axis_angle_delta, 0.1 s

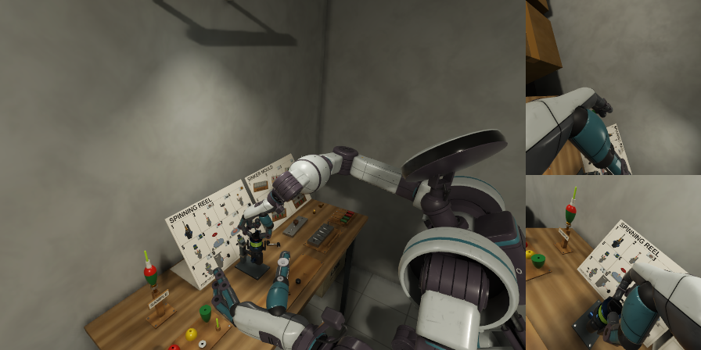R 706 191 167, 0 1 -100, 95 30 0, 14, tips 24 34 133, 26 81 135, 9 56 79. L 450 531 409, 68 -72 12, -72 -65 24, 119, tips 21 14 152, 30 -130 154, 6 -130 154. Base. Camera 170 866 817, 54 -73 -41, -81 -58 -3

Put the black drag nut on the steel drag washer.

right position: 0.0 0.0 -0.1; rotation: -0.60 0.78 -0.13 0.1; gripper: 1.7; thumb: 0.0 -0.3 0.0; index: 0.0 0.1 0.0; middle: 0.0 0.0 0.0
left position: 0.0 0.0 0.0; thumb: 0.0 0.0 0.0; index: 0.0 0.0 0.0; middle: 0.0 0.0 0.0
base: 0.0 0.0 0.0
